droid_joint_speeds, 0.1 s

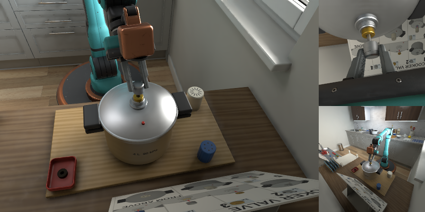R joints 9 -11 107 0 41 0, 690 -94 238, 68 -10 -73, 15 99 0, 27. Camera 1046 -265 614, -55 37 -75, 50 86 6

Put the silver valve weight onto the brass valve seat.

[0.00, 0.00, 0.09, 0.00, -0.08, 0.00, 1.00]
